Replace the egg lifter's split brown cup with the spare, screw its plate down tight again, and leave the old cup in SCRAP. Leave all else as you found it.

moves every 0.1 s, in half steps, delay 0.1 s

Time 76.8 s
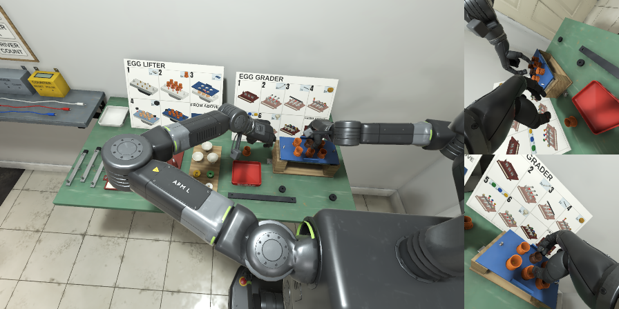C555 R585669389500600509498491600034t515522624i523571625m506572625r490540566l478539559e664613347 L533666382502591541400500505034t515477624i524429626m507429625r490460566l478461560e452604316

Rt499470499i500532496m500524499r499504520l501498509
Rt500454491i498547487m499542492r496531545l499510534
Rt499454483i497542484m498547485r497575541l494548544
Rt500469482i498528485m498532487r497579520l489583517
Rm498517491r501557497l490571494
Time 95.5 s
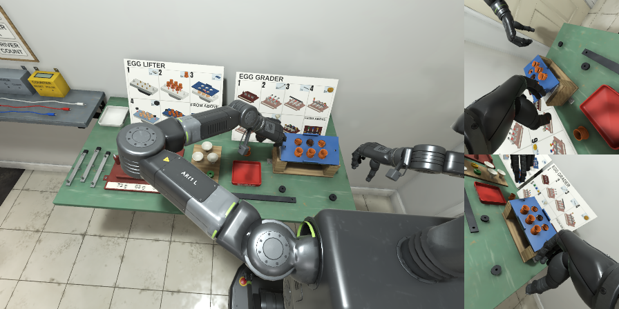C555 R620671362495600508445491583046t515487621i521546623m504548624r488551621l473553609e708611308 L542666384506591541401500514040t515480624i524426626m507425625r490460566l478461560e457604324

R480492510507508502500t500497499i501519505m499519505r498518504l497512502
R469488516509514501500t500490496i501551502m499551502r498549501l495543497
R464486520511518503500t499487494i500563494m500563494r498563492l499560484
R455484525514520504500t500490494i499553487m501552488r501547489l502548481
R448482529516524503500m501528489r502523491l501523486
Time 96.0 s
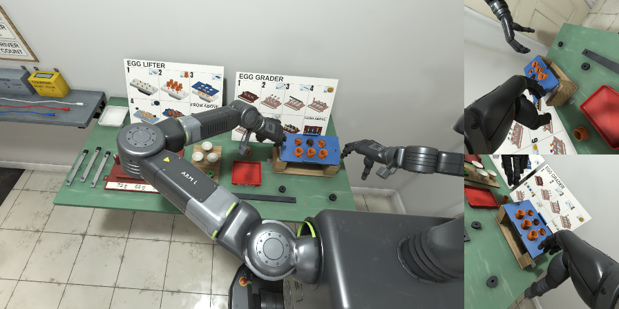C555 R613669366494599515454484587096t515476616i522601624m503602624r485605621l468604603e702613317 L542666384506591541401500514040t515480624i524426626m507425625r490460566l478461560e457604324

R441486531518528503500i500512493m500512494r502511494l502508493
R437492532520528504500i500504498l501504496e421524582
R436498535521528506500l502503497e413524578
R437504534520528504500
R443508531518526505500l500501499
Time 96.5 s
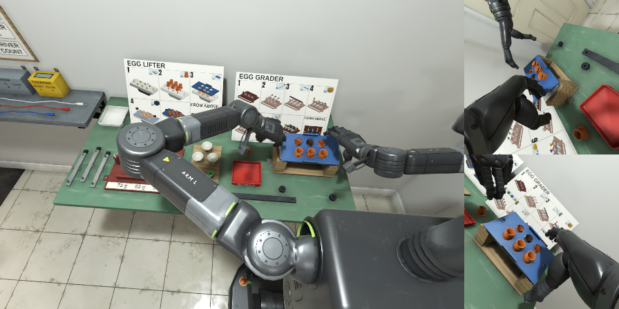C555 R600667375496595530474470592096t516476615i521621615m504621616r488622612l471617592e687617333 L542666384506591541401500514040t515480624i524426626m507425625r490460566l478461560e457604324

R447510525516524503500
R456510520514520504500
R466508517511516503500
R476506512509512501500
R483504507506508500500e466506513
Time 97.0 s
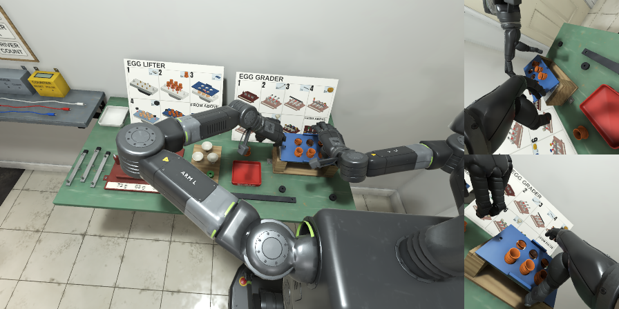C555 R587669382500591542494458590096t513473614i521621615m504621616r488622612l471618591e668626345 L542666384506591541401500514040t515480624i524426626m507425625r490460566l478461560e457604324

R490502503504504501500
hold
hold
hold
hold
R504514507502502499500
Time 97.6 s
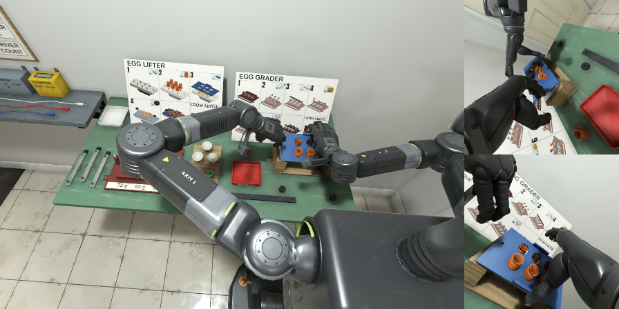C555 R584670384501589545497455589096t513473614i521621615m504621616r488622612l471618591e663627346 L542666384506591541401500514040t515480624i524426626m507425625r490460566l478461560e457604324

R507530515504502499500
R507536515504502499500
R506532513
R503528510e497510499
R502524508e497506499
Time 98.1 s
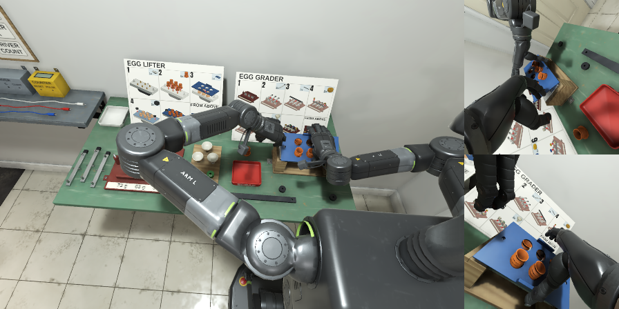C555 R585678387502588547498453588096t513473614i521621615m504622616r488622612l471618591e663631346 L542666384506591541401500514040t515480624i524426626m507425625r490460566l478461560e457604324

R501514504
R502506499502500499500
Rt502499500
Rt503499500
hold
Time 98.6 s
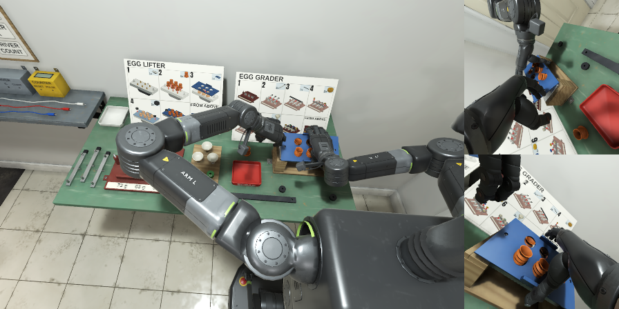C555 R585680388503588548498452588096t514473614i521621615m504622616r488622612l471618591e662632345 L542666384506591541401500514040t515480624i524426626m507425625r490460566l478461560e457604324

hold
hold
Ri500494504m500495504r500495504l500496503
Rt499500500
Ri500494504m500495504r500494504l500497503
Ri500494504m500494504r500494504l500498503
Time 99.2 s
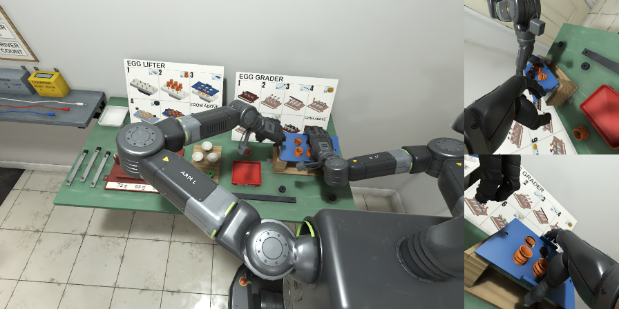C555 R585680388503588548498452588096t515472614i521615619m504617620r488617616l471615594e662632345 L542666384506591541401500514040t515480624i524426626m507425625r490460566l478461560e457604324

Ri500495503m500494503r500494503l500497503
Ri500499500m500494503r500494503l501495504
Rm500494503r500494503l500495504
Rl500492505
Rm501500500r500497502l500495503
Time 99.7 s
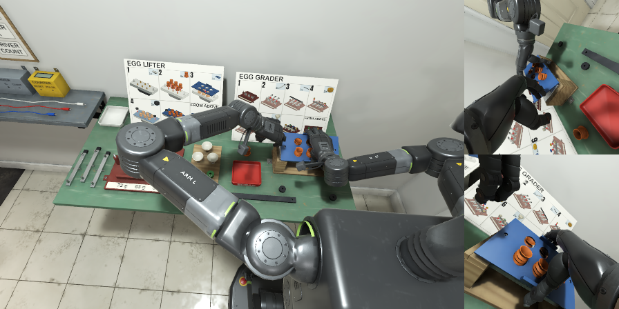C555 R585680388503588548498452588096t515472614i521614619m504610624r488609620l472608600e662632345 L542666384506591541401500514040t515480624i524426626m507425625r490460566l478461560e457604324

Rt500504502i500497501m500500499r500499500
Rt500508504i500495502m500498500r500498500
Rt500508504i500495502m500497500r500498501
Rt500506503i500494503m500495502r500499500
Rt500504502i500494503m500495502r500498501l500499501
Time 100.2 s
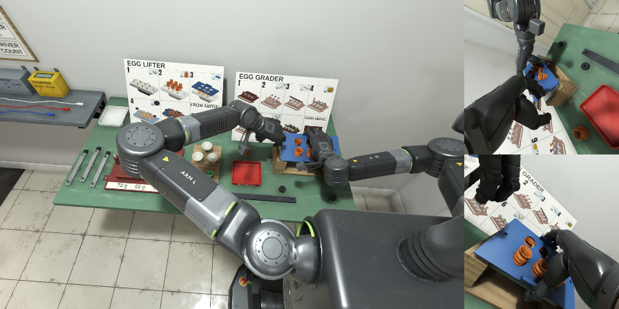C555 R585680388503588548498452588096t515479617i521612620m504609624r488609621l472604602e662632345 L542666384506591541401500514040t515480624i524426626m507425625r490460566l478461560e457604324

Rt501503501i500493503m500494502r500497501
Rt502503501i500492503r500498501l500498501
Rr500497501
R501500497
R501498497496500501500
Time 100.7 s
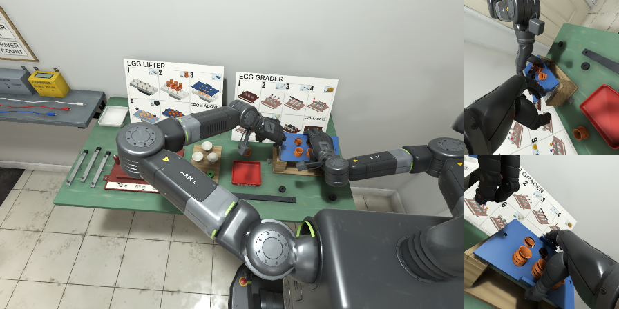C555 R585680388502588548498452588096t515480618i521611621m504607625r488607621l472602603e662632345 L542666384506591541401500514040t515480624i524426626m507425625r490460566l478461560e457604324

R502494499490500501500
R503492501485502500500
R501490502482502502500
R501486502480502502500
R503486501478500503500t499502501r500497501
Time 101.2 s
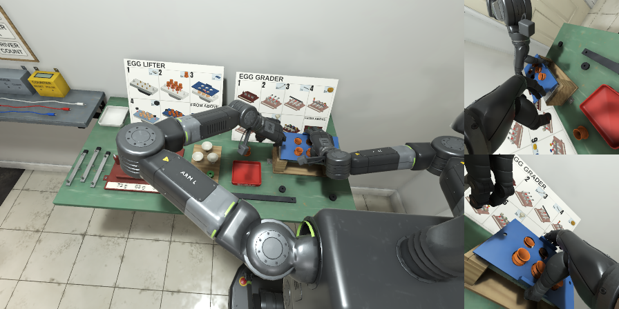C555 R585678388502593536499464593096t516480618i521611621m504607625r488607622l472602603e663629346 L542666384506591541401500514040t515480624i524426626m507425625r490460566l478461560e457604324

R503484503477500501500
R501484504477500501500e499478504
R501484502479500500500e497478505
R501482502482500502500e501478504
R502480499486500502500
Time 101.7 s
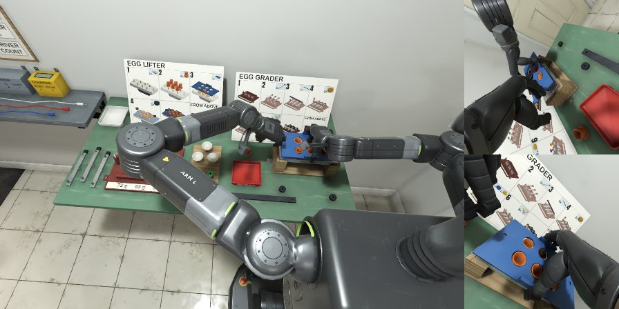C555 R585675389501598518499482598096t516479618i521610622m504606625r488606622l472602603e664625346 L542666384506591541401500514040t515480624i524426626m507425625r490460566l478461560e457604324

R502476499492500500500
R501478497t497503501
R501482497
hold
hold
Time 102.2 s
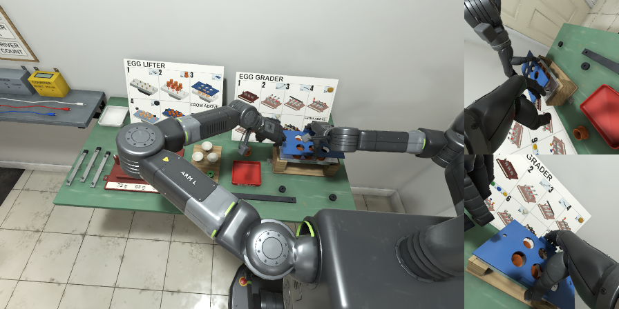C555 R585671389501599514499486599096t515478618i521610622m504606625r488606622l472602603e664622347 L542666384506591541401500514040t515480624i524426626m507425625r490460566l478461560e457604324

hold
R520496483500490500500
R537496465498478501500
R562496443498464501500
R578496427498452501500 L508496498
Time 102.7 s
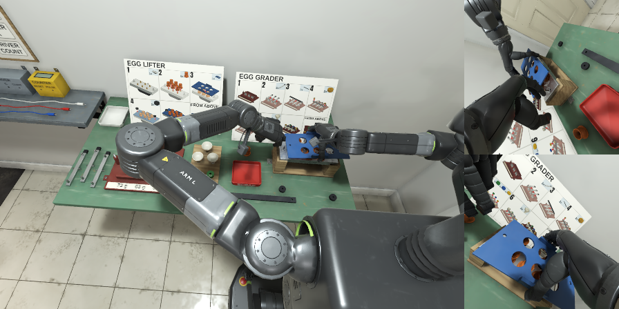C555 R589671385500599513489487598096t515478618i521610622m504606625r488606622l472602603e670622344 L542666384506591541401500514040t515480624i524426626m507425625r490460566l478461560e457604324

R591496415498444501500e634482401 L526498502500508500500
R591496410498442501500e631472383 L549498510500516500500
R585496417498446501500 L577502518500524500500
R574498428496452499500 L598502524500530500500
R555496447498464501500t500503501 L615502527500534500500e589508583
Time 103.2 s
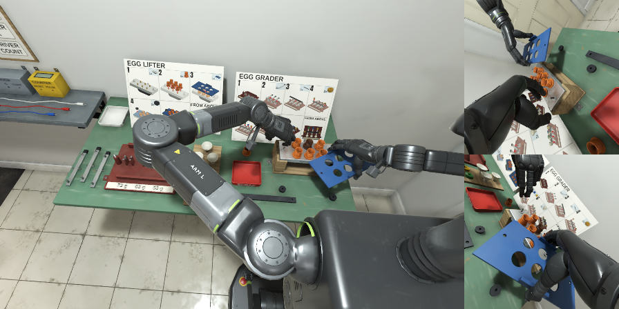C555 R612671363494599510442488581096t515478618i521610622m504606625r488606622l472602603e705616314 L556667388512591539404500529040t515480624i524426626m507425625r490460566l478461560e467605335

R537496465498476501500 L620502527500536500500e604512583
R519496481498488501500 L613502525500536500500e601516569
L597502522500532500500
R497498499500498500500 L572500515500522500500
L549500510502516499500
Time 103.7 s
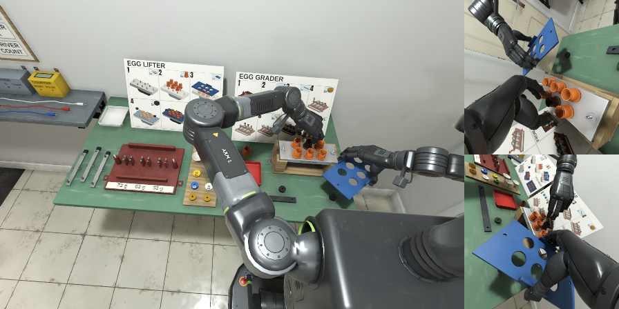C555 R618671358492599509433488574096t516479618i521610622m504606625r488606622l472602603e709615305 L583668394522592533416500555040t515480624i524426626m507425625r490460566l478461560e491609352

R497496497 L522498504
hold
L497496499
L497496499499500498500
hold
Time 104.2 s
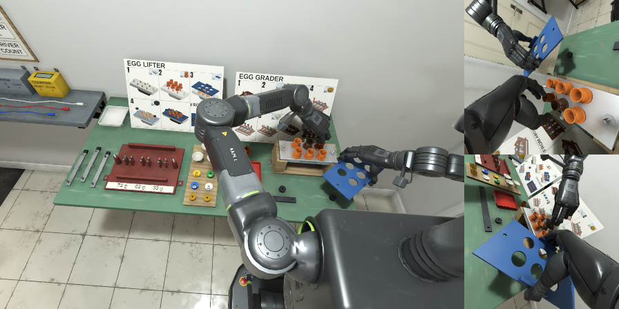C555 R617671358492599509433488573096t516479618i521610622m504606625r488606622l472602603e709615305 L586668395523591534418499558040t515480624i524426626m507425625r490460566l478461560e494610353

hold
hold
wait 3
R497498497 L495498497
hold
hold
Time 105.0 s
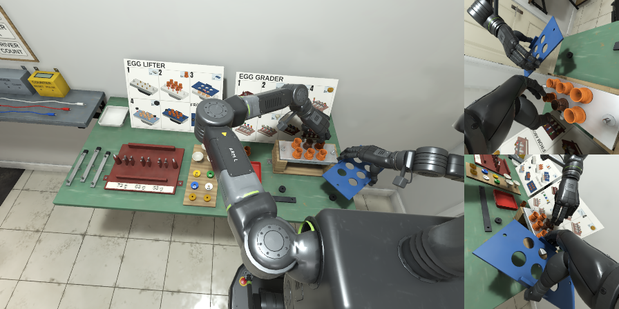C555 R617671358492599509433488573096t516479618i521610622m504606625r488606622l472602603e709615305 L586667395524591533418500558040t515480624i524426626m507425625r490460566l478461560e494611353

L497498499
hold
Rt498503501m500496501r501497501
L497508499
L497526499
L499536498
L499534496e508512504
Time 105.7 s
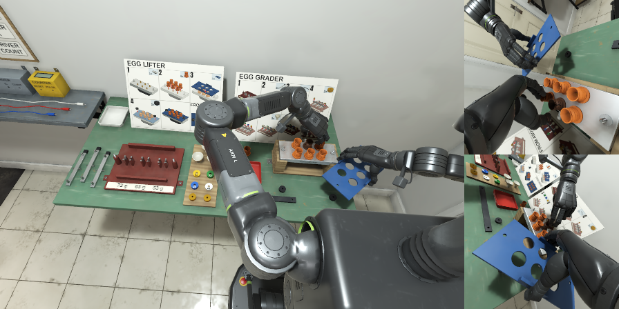C555 R617671358492599509433488573096t515479618i521610622m504606626r488606622l472602603e709615305 L586672395524591533418500558040t515480624i524426626m507425625r490460566l478461560e494614353

L497528497e505508503
L497526499
R497496497 L499520498
hold
hold
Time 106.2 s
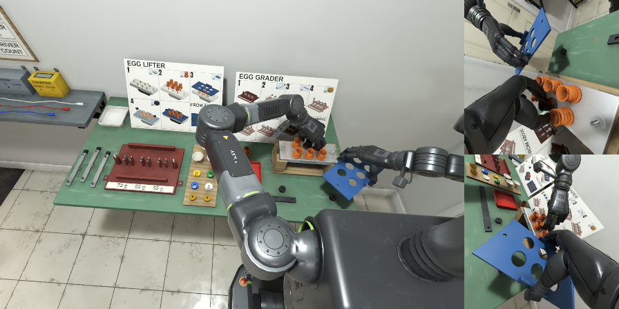C555 R617671358492599509433488573096t515479618i521610622m504606626r488606622l472602603e709615305 L586678395524591533418500558040t515480624i524426626m507426625r490460566l478461560e495616353

hold
hold
Lt500494500i500507500m500505500
Lt500489500i500512500m500511500
Lt500488500i500513500m500512500
Lt500490500i500507499m500510500
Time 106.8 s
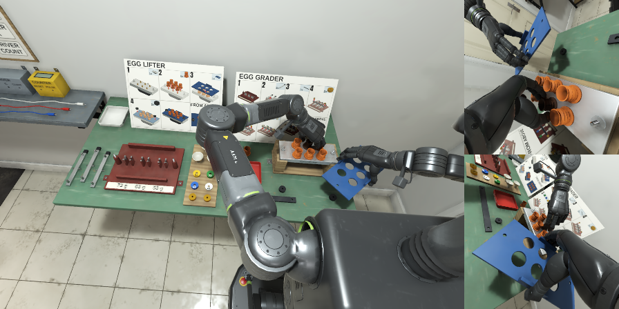C555 R617671358492599509433488573096t515479618i521610622m504606626r488606622l472602603e709615305 L586678395524591533418500558030t515475624i524432626m507430625r490460566l478461560e495616353

Lt501498499i499503499m500501499
Lt501491497i499505498m499503498r500500498l501500498
Lt502484495i499508498m499506497r500500497
Lt502482495i499509497m499507497l501500497
Rm501496500r499498500 L497490497i498511497m500508497r500500497
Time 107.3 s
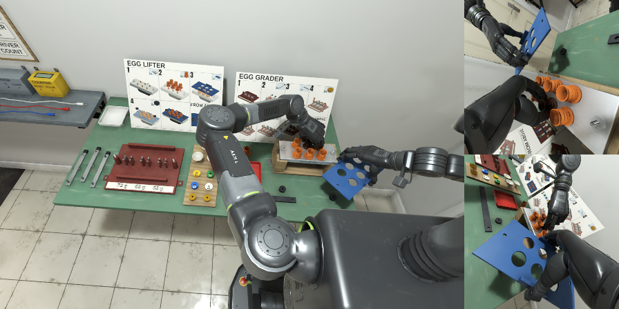C555 R617671358492599509433488573096t515479618i521610622m504606626r488606622l472602603e709615305 L586678395524591533418500558022t515472624i524436626m506435625r490460564l479461558e495616353

L497476497r500500497l500500497
L497460499m500508497r500500497
L499448498t501483495r500500497l500500498
Rm500496501r500497501 L481446491501496502500r500500497l500499498
L450450480501486502500e446460475
